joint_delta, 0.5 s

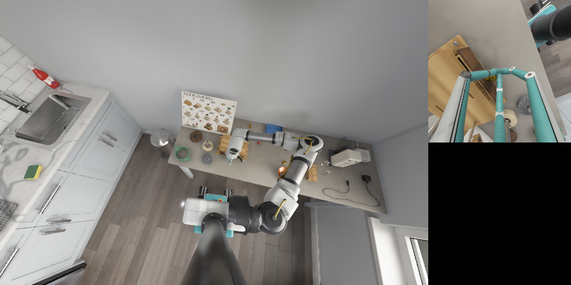R joints 89 38 -110 116 -100 72 147, 369 -81 42, -1 0 -100, -39 92 1, 0, tips 0 -7 200, 6 3 201, -4 2 201. Torso joints 438. Base. Camera 41 0 1080, 40 5 -91, 11 -99 0

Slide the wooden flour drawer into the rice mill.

R501501503496503502494508t500511495i485492493m514492492
